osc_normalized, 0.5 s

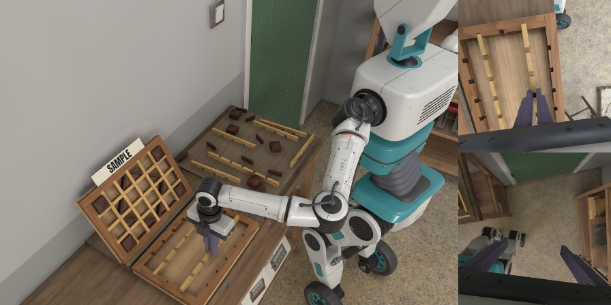R 297 -326 317, 0 0 -100, 0 -100 0, 128. L 134 689 43, 0 0 -100, -95 -32 0, 9. Base. Camera -425 1073 1070, 57 -46 -68, -63 -78 0

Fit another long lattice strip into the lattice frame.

[0.000, 0.000, 0.000, 0.000, 0.000, 0.000, -1.00, 0.004, 0.000, -0.036, 0.000, 0.000, 0.000, 1.00, 0.000, 0.000, 0.000]
